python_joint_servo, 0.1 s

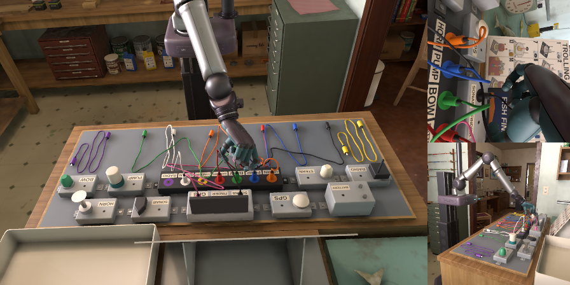R joints -2 54 15 90 12 -13 -73, 692 142 1028, 46 -32 -83, 59 81 2, 35, tips 15 13 109, 15 81 110, 6 44 74, -10 41 64, -22 39 59. Torso joints 863. Base. Camera 1314 123 1708, -73 -4 -68, 0 100 -6
arm.servo_j([-0.030, 0.951, 0.267, 1.571, 0.210, -0.223, -1.274])
arm.gripper.move(0.035)
arm.move_thumb(0.015, 0.013, 0.109)
arm.move_index(0.015, 0.081, 0.110)
arm.move_middle(0.006, 0.044, 0.074)
arm.move_ring(-0.010, 0.041, 0.064)
arm.move_little(-0.022, 0.039, 0.059)
torso.move(0.863)
base.move(0.000, 0.000, 0.000)

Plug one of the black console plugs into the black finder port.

arm.servo_j([0.252, 0.823, 0.433, 1.619, 0.152, 0.190, -1.268])
arm.gripper.move(0.036)
arm.move_thumb(0.015, 0.011, 0.109)
arm.move_middle(0.007, 0.044, 0.074)
arm.move_ring(-0.010, 0.041, 0.065)
arm.move_little(-0.021, 0.039, 0.059)
